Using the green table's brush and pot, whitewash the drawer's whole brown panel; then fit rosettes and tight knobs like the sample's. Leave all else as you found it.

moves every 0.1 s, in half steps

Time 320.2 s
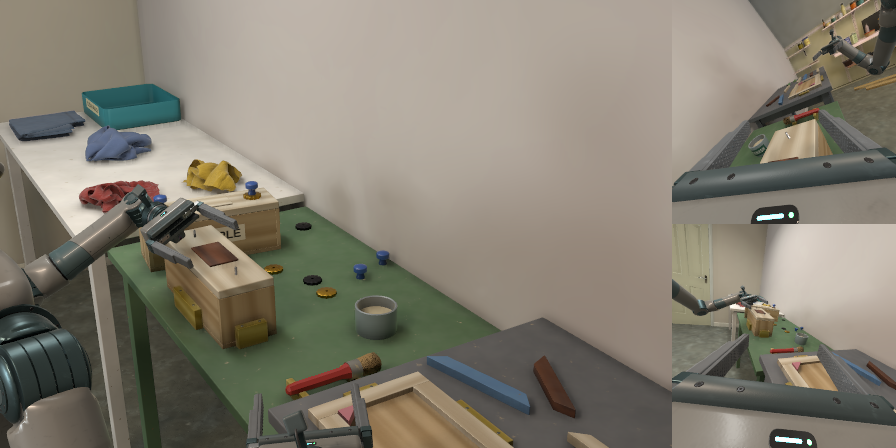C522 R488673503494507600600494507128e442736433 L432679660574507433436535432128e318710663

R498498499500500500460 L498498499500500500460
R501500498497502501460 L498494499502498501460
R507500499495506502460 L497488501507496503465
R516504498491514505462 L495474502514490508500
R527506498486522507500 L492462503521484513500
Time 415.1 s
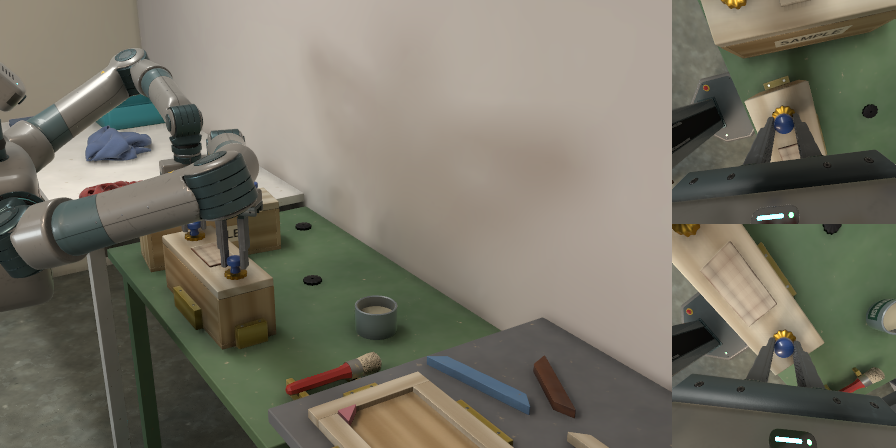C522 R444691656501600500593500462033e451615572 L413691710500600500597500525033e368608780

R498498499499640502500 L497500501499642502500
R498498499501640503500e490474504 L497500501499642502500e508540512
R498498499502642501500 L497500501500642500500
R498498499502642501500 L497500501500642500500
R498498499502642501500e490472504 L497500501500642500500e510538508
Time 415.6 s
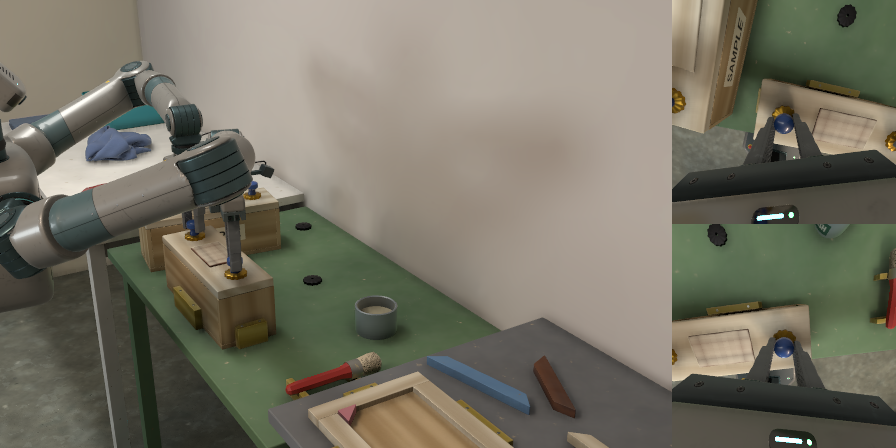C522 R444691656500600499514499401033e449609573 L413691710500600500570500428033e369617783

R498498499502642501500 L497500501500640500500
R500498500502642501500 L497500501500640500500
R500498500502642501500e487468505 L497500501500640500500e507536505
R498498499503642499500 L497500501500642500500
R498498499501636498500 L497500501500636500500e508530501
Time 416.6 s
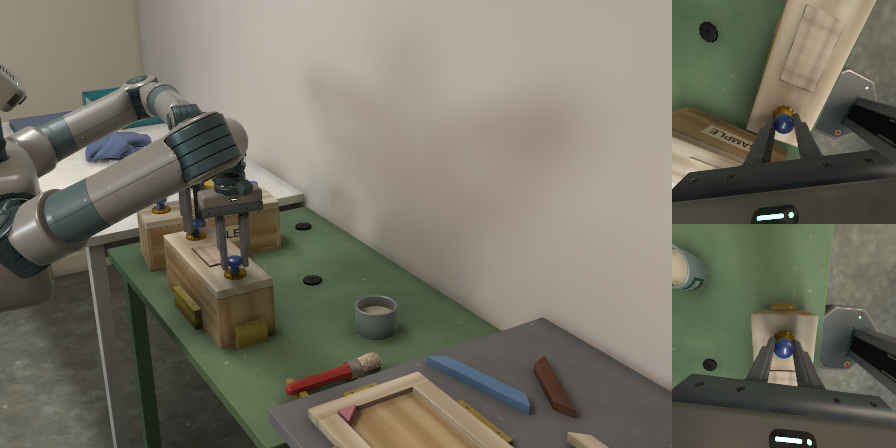C522 R444691655500600500407500463033e445599574 L413691711500600500448500415033e372626785

R499498502500506500536 L493500497500508500537
hold
hold
R498498499500504500500
R498496499 L498496499
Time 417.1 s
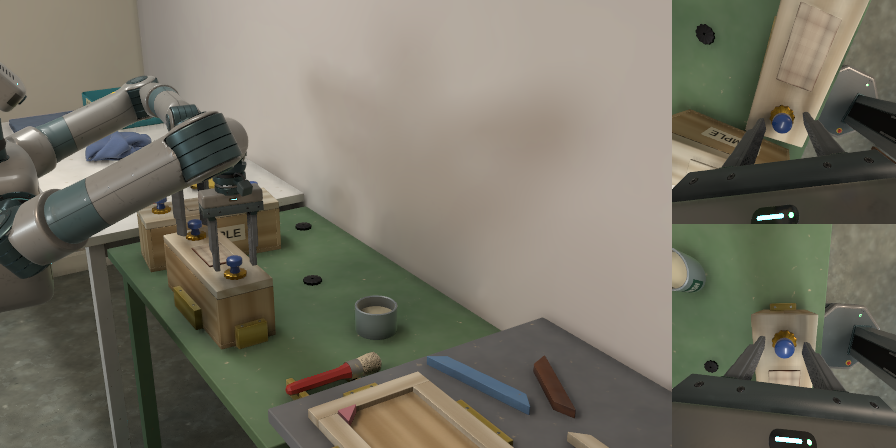C522 R444691656500600500406500465069e445599575 L413691710500600500445500417070e372626785

R498488499500498500500 L498488499500496500500
R498474499500490500500 L497474501500490500500
R500454496500480500500 L496454505500482500500
R503438488500472500500 L491438511500474500500
R513430473501466498500 L482430527500466500500
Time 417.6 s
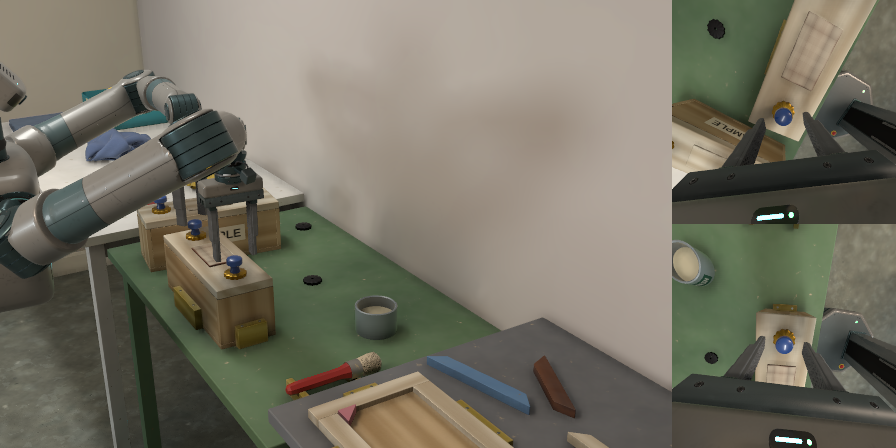C522 R444683655500600500411500455069e443597572 L412683712500600500455500411070e370623785

R521432455500464500500 L473432543500462500500e451458525
R532440440500464500500 L464442561500462500500e435464536
R534450434500466500500 L459450565500466500500
R530462443500472500500 L464462559500472500500
R522472457498480499500 L473472543502480501500
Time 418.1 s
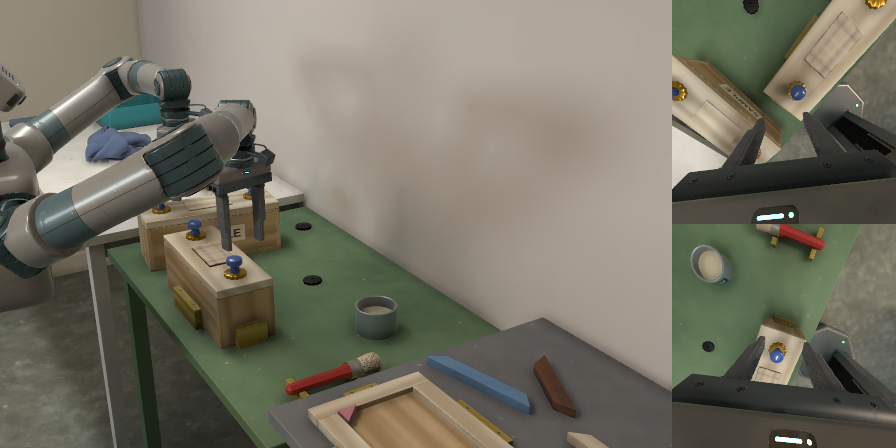C522 R451672643500600501425500434069e440600559 L405672723501600499478500402070e357615792

R513484475498488499500 L485484526
hold
hold
hold
hold
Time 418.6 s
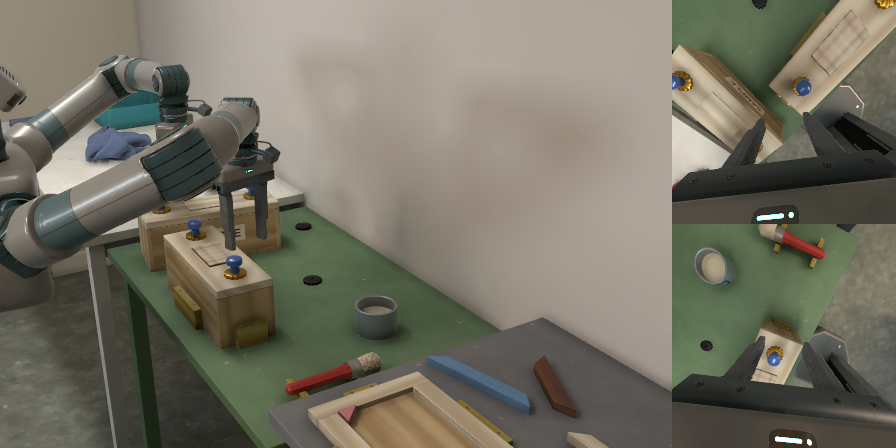C522 R452671640500600500427500432069e439600557 L404671726500600500481500402070e354615793

hold
hold
hold
hold
hold
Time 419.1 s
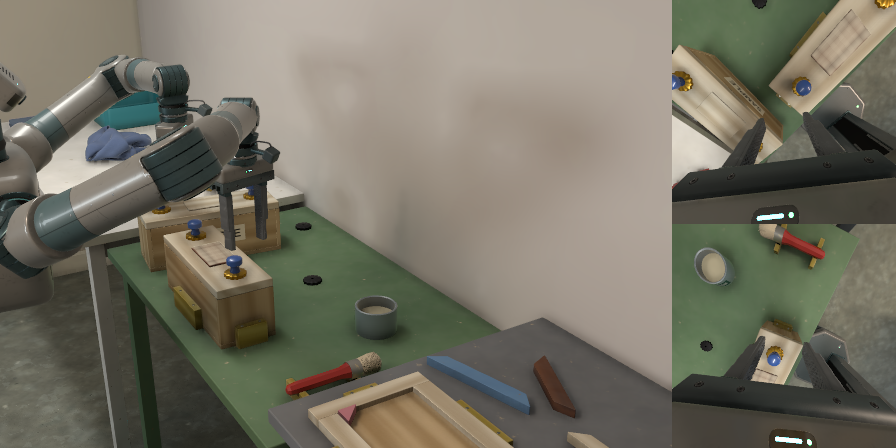C522 R452671640500600500427500432069e439600557 L404671726500600500481500402070e354615793

hold
hold
hold
hold
hold
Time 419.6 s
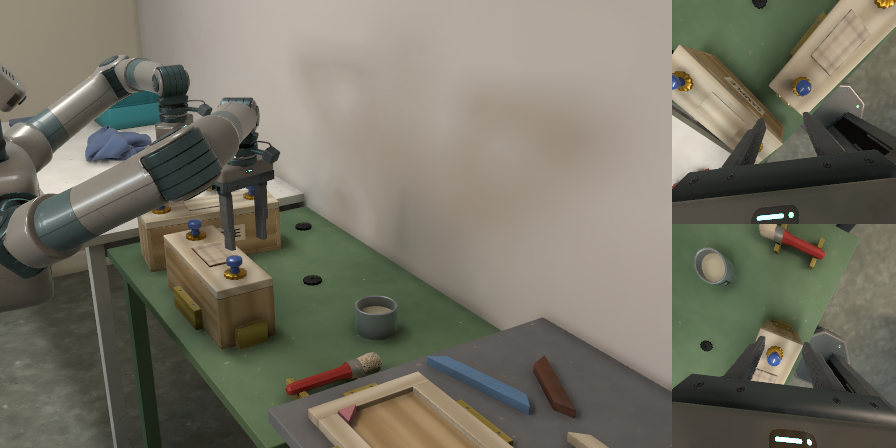C522 R452671641500600500427500432069e439600557 L404671726500600500481500402070e354615793

hold
hold
hold
hold
hold
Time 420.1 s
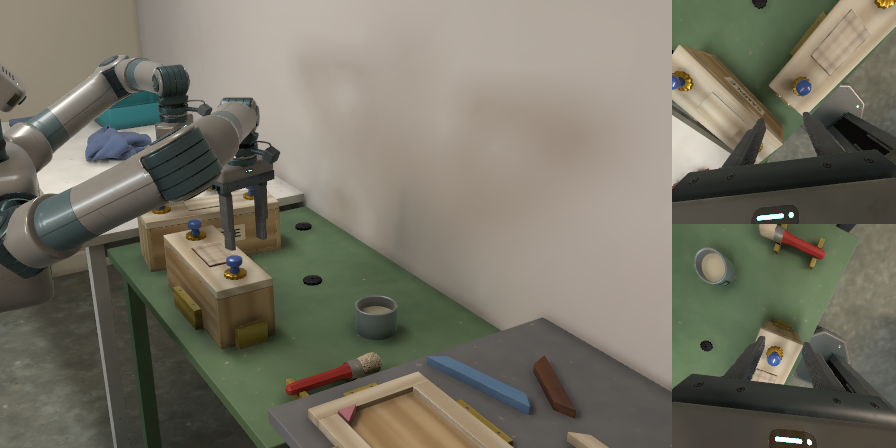C522 R452671641500600500427500432069e439600557 L404671726500600500481500402070e354615793

done
